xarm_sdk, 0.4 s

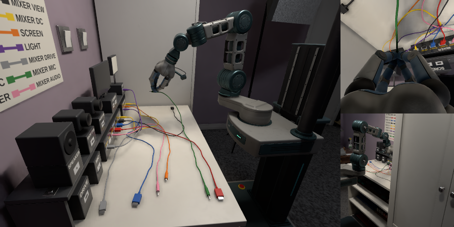R 537 -167 189, 46 -21 -86, 85 40 35, 0, tips 0 -11 159, 11 0 159, 0 8 157, -9 0 158. Base. Camera 553 721 430, -10 -91 -40, -99 10 1
arm.set_servo_cartesian([537.1, -166.6, 188.6, 157.8, 21.1, 107.0])
arm.set_gripper_position(0)
arm.move_thumb(0.0, -10.5, 158.9)
arm.move_index(11.2, 0.0, 159.2)
arm.move_middle(0.0, 8.1, 157.2)
arm.move_ring(-8.9, 0.0, 158.1)
base.move(0.0, 0.0, 0.0)

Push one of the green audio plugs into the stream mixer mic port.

arm.set_servo_cartesian([565.7, -67.0, 181.5, 157.9, 21.1, 120.1])
arm.move_thumb(0.0, 11.5, 145.9)
arm.move_index(-18.9, 0.0, 139.2)
arm.move_middle(0.0, -17.1, 140.1)
arm.move_ring(19.3, 0.0, 139.0)
base.move(0.1, 0.0, 0.0)
